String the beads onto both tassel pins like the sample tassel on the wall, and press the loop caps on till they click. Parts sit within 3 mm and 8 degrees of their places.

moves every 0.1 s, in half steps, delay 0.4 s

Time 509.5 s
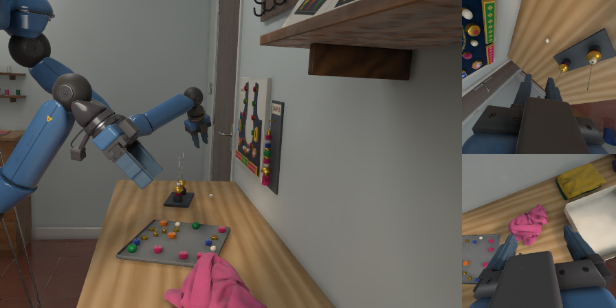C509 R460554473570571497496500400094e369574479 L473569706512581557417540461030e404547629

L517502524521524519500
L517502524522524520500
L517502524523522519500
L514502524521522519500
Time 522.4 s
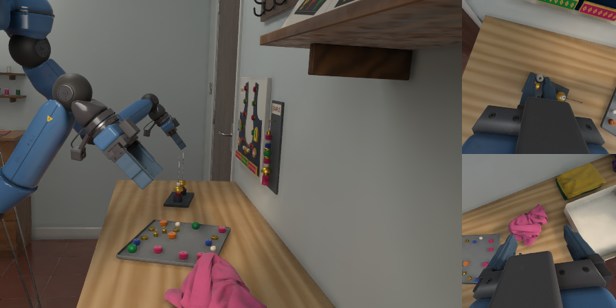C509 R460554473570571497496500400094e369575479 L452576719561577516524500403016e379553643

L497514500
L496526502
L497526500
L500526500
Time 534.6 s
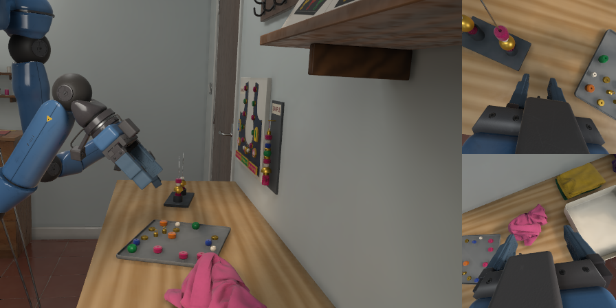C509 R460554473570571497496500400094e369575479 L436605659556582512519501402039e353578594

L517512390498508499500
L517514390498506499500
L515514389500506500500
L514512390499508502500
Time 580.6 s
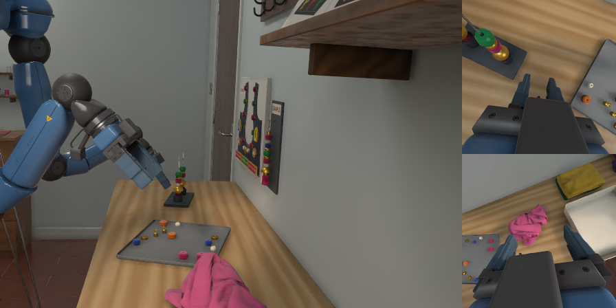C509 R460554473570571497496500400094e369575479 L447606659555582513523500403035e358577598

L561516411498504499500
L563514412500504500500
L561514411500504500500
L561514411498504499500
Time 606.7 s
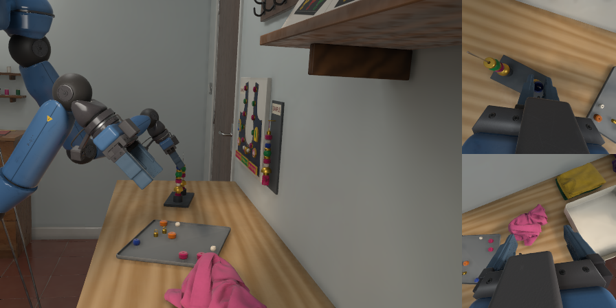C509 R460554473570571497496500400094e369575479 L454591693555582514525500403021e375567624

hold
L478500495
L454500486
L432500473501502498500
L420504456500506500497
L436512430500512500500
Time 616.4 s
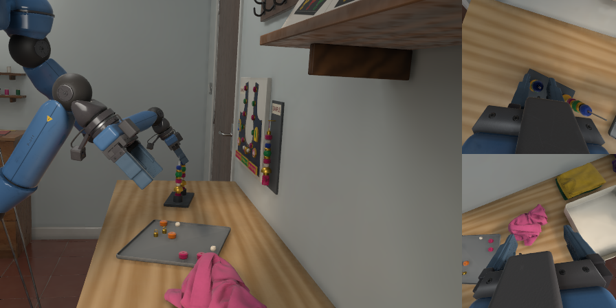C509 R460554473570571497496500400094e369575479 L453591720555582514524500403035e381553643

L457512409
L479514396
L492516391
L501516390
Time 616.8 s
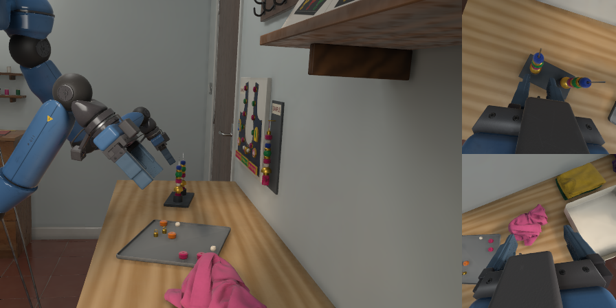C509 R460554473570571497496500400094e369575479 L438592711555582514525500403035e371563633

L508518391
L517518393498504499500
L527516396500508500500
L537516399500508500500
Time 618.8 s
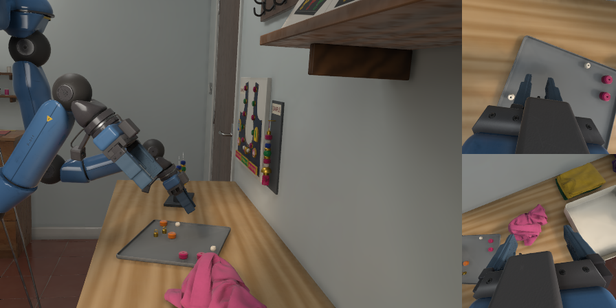C509 R460554473570571497496500400094e369575479 L474611602557582500500501400030e363577591

L542514416500510500500
L533510437498508499500
L521506458
L511502480499502502500
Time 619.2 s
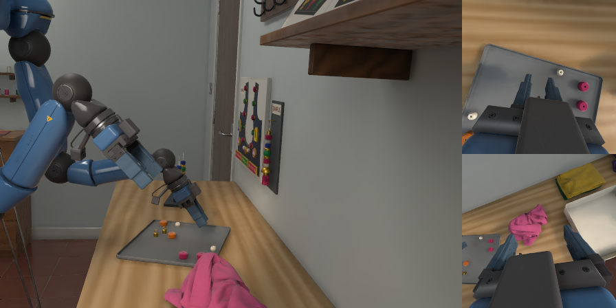C509 R460554473570571497496500400094e369575479 L485615581557582496492501400030e372575588

L502500494
hold
hold
hold
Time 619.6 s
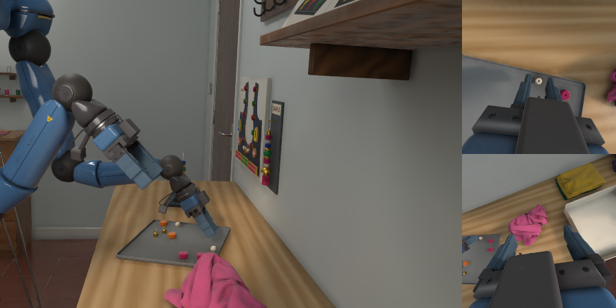C509 R460554473570571497496500400094e369575479 L491616570556582494489500401030e378573585

hold
L508512499
L517526498
L516536500
L508540499
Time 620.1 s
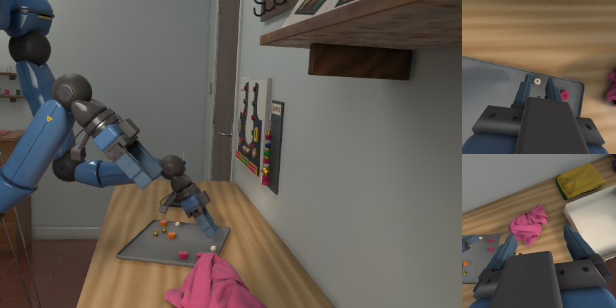C509 R460554473570571497496500400094e369575479 L491617570556582493488500401030e378573585

L503532500
L500520500501500498470
L497510500
L498504499
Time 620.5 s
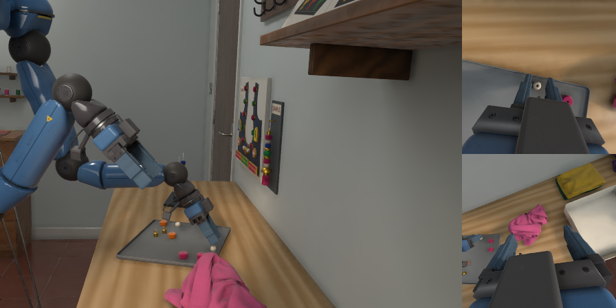C509 R460554473570571497496500400094e369575479 L494624570556582493489500401030e381572585

hold
L500500500
hold
hold
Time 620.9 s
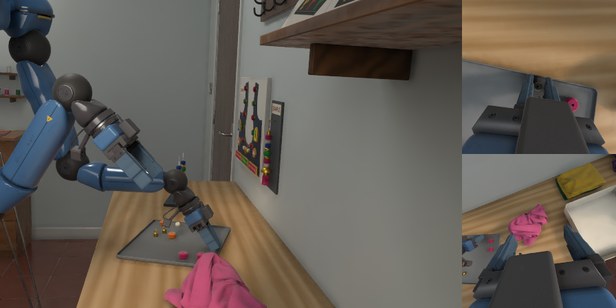C509 R460554473570571497496500400094e369575479 L494627570557582494488501401016e381572585

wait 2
L500482500
L499460504
L495440519500498500500
L486432540500496500500
L477442566500494500500
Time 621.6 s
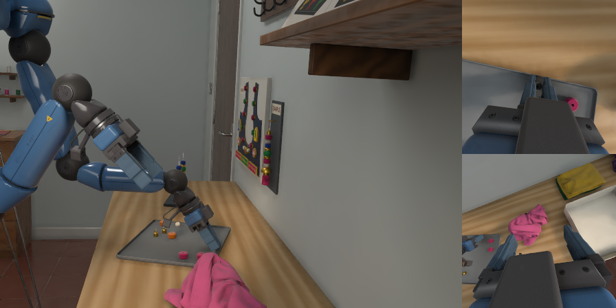C509 R460554473570571497496500400094e369575479 L493626570557582494489501401016e381572585

L472456586500492500500
L470464594500492500500
L472464596500490500500
L470464594500490500500
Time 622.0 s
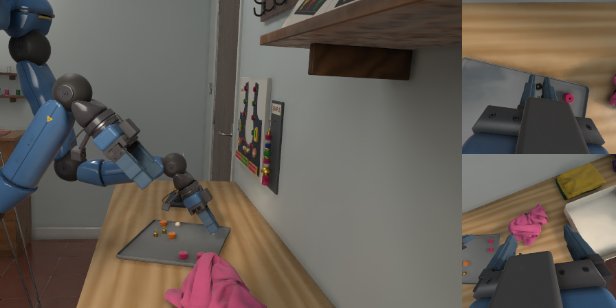C509 R460554473570571497496500400094e369575479 L490611581557582496492500400016e378573587

L469464593500490500500
L470464594500492500500
L470464594502492501500
L470464594502490501500
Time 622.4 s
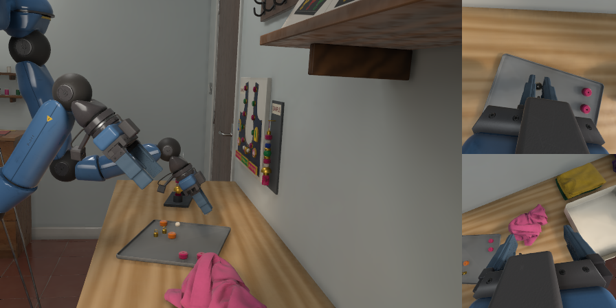C509 R460554473570571497496500400094e369575479 L484604600557582499498500400016e373575592

L470464594500490500500
L470464594500490500500
L470462594500490500500
L470462594502490501500
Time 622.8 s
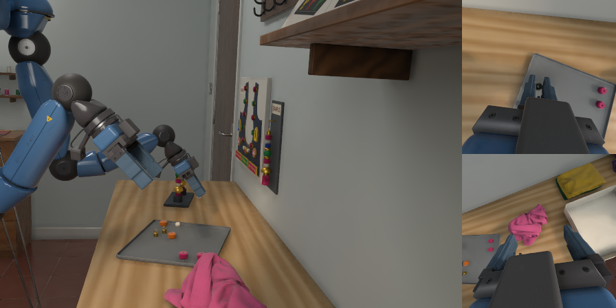C509 R460554473570571497496500400094e369575479 L477595623557582503506500400016e372575596

L469464593502492501500
L470464594500492500500
L470464594500490500500
L469462593500490500500
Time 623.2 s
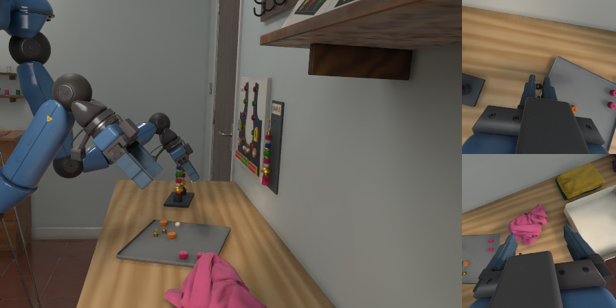C509 R460554473570571497496500400094e369575479 L470587644557582507512500401016e374573603

L469464593500490500500
L469468596500492500500
L469472596502492501500
L470480591502494501500
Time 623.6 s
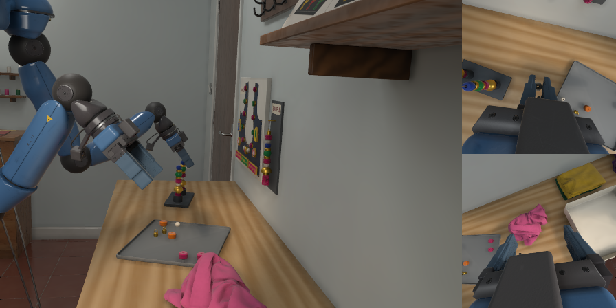C509 R460554473570571497496500400094e369575479 L464580662556582510518500402016e376571612

L472490586500496500500
L477498566
L485502544
L494500521
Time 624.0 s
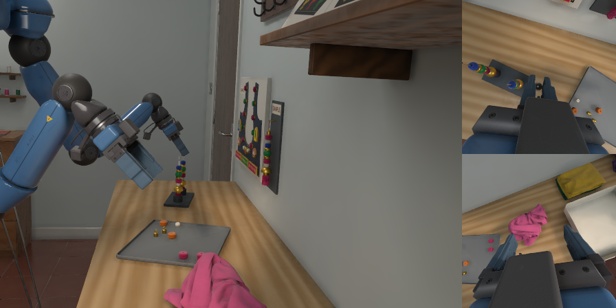C509 R460554473570571497496500400094e369575479 L457574682555582513523500403016e379566623

hold
L498500499
hold
L500500500
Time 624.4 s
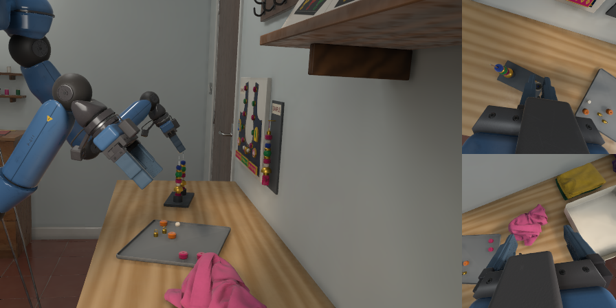C509 R460554473570571497496500400094e369575479 L454574693555582514524500403016e379563629

hold
L500504500
L498514499
L498520499
L497522500
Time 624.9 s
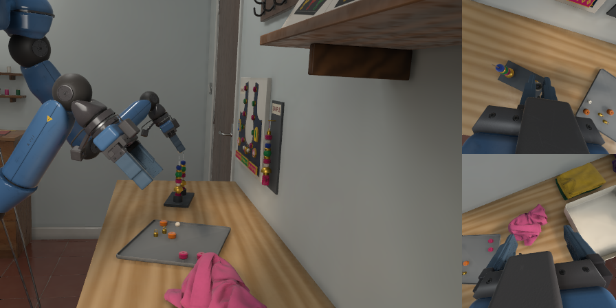C509 R460554473570571497496500400094e369575479 L454574693555582514524500403016e379563629

L499526502
L500536500
L500540500
L500532500
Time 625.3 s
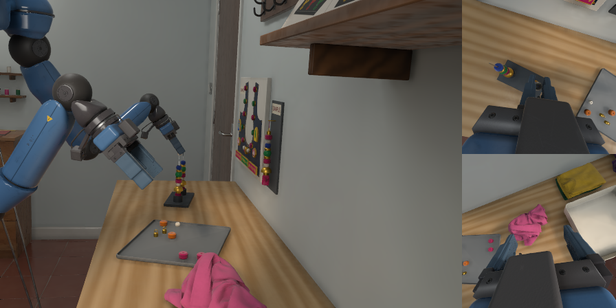C509 R460554473570571497496500400094e369575479 L454578693555582514524500403016e378564627

L500518500500500500514
hold
hold
hold
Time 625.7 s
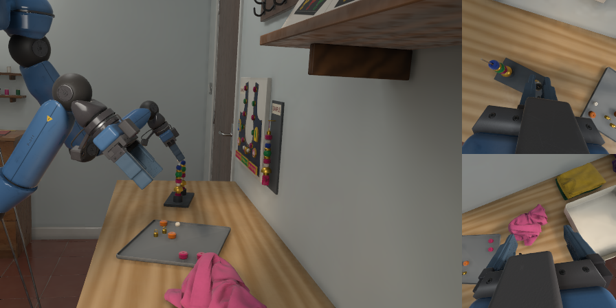C509 R460554473570571497496500400094e369575479 L454586693555582514524500403016e376566625

hold
hold
hold
hold
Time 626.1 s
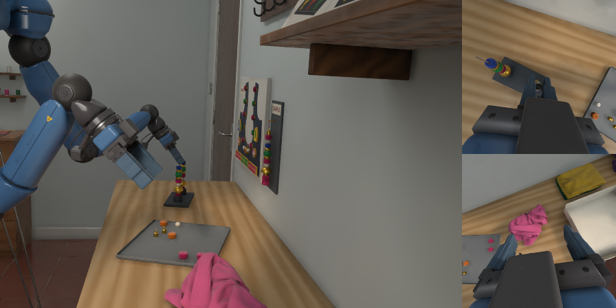C509 R460554473570571497496500400094e369575479 L454587693555582514524500403020e376566625

L481498495
L462500490
L439502480500498500500
L427502470500496500500
L436514449500488500500
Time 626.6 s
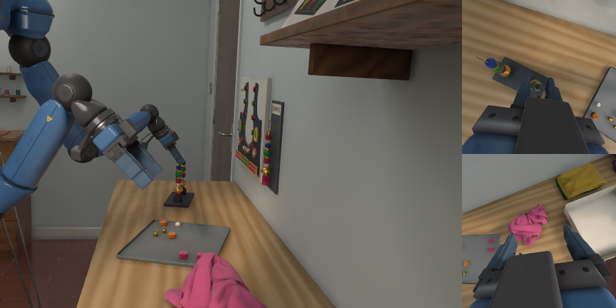C509 R460554473570571497496500400094e369575479 L453587693555582514524500403030e375567625

L458524428500480500500
L490532417500476500500
L519536415500472500500
L532538415500470500500
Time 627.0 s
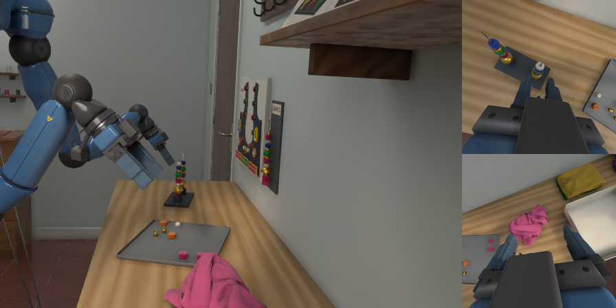C509 R460554473570571497496500400094e369575479 L440588688555582516527500404030e366572615

L534538417500470500500
L534538417500472500500
L534538417500472500500
L534538417500470500500
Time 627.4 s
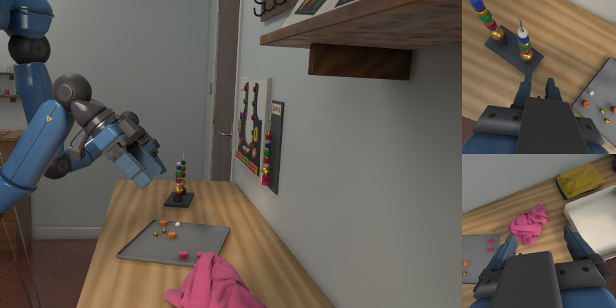C509 R460554473570571497496500400094e369575479 L439595669551582526546500411030e358577599

L535538415498470499500
L535538415498470499500
L534538417498470499500
L531536423498472499500
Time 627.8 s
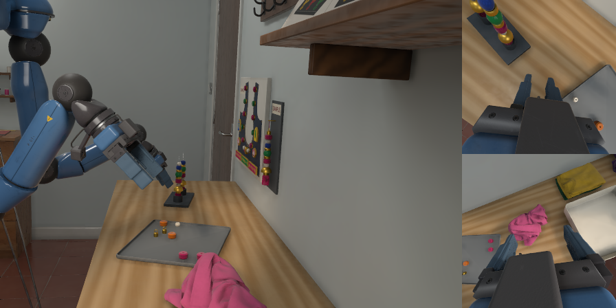C509 R460554473570571497496500400094e369575479 L448604649542582539566501425030e354578592

L528532430500476500500
L521522445500482500500
L514514463498488499500
L507508482497494500500
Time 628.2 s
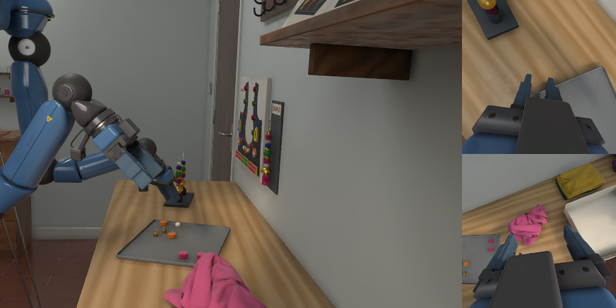C509 R460554473570571497496500400094e369575479 L454612633534582546580500440030e358578591

hold
hold
hold
L504512508
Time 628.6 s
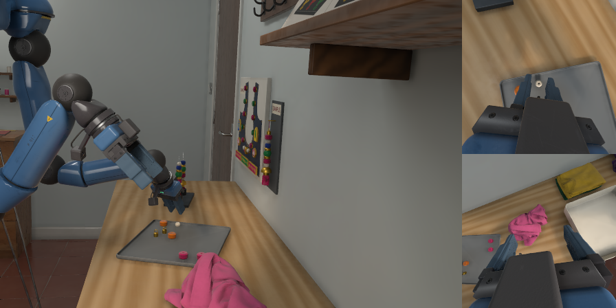C509 R460554473570571497496500400094e369575479 L459616622528582550587500450030e363577590

L509526515
L509534515
L504538508
L500532503
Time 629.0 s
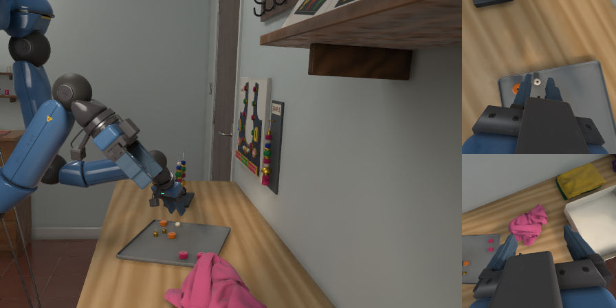C509 R460554473570571497496500400094e369575479 L459618623528582549587500450030e363577590

L500522500500500500470
L498512499
L498504499
hold
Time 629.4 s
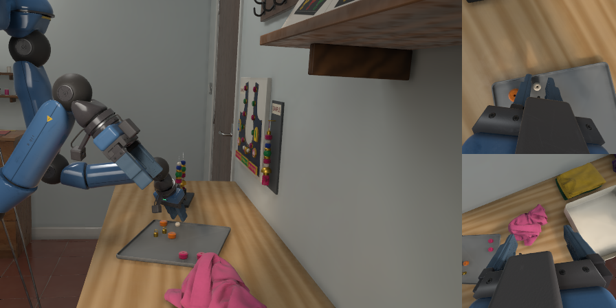C509 R460554473570571497496500400094e369575479 L460625625528582549587500450030e364577590

hold
hold
hold
L500482500
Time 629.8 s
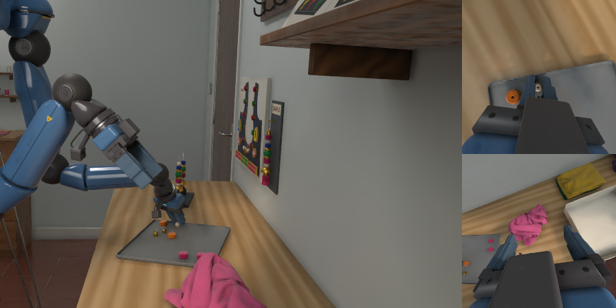C509 R460554473570571497496500400094e369575479 L460627625528582549587500450016e364577590

L500460503
L500438516501504498500
L499424533500508500500
L496426556500514500500
L497434574500520500500
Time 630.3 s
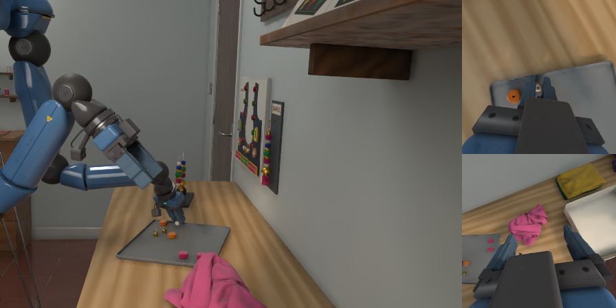C509 R460554473570571497496500400094e369575479 L460623625528582549587500450016e364577590

L496440582500522500500
L496438584500522500500
L496438584501524498500
L498438583503524500500
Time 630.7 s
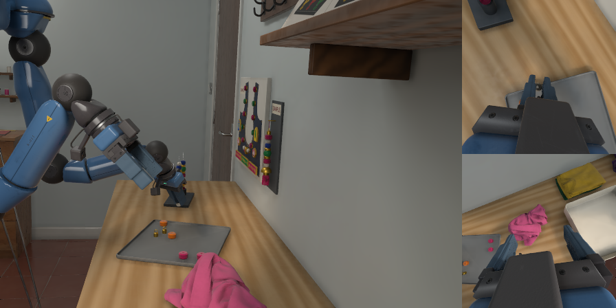C509 R460554473570571497496500400094e369575479 L459607636533582546581500441016e364577592

L496438582502522501500
L496438582500522500500
L496440582500524500500
L495442583500524500500
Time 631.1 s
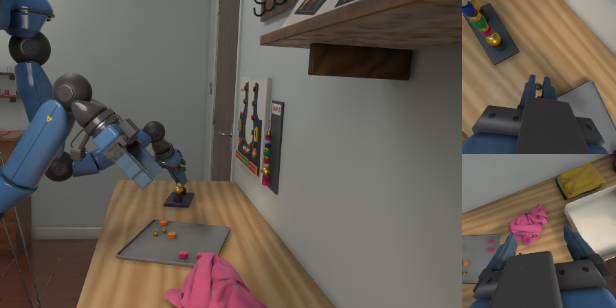C509 R460554473570571497496500400094e369575479 L459594654541582539569500428016e368575599

L495448586500522500500
L496456592502522501500
L495470596502520501500
L494482600500520500500
